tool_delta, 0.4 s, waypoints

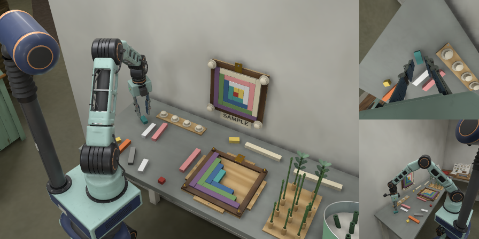R -210 1142 1400, 1 100 1, 89 -1 46, 35. Base. Camera 1205, -2 65 76, 100 3 0

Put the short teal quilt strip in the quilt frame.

R502499534500500498500 B500500500
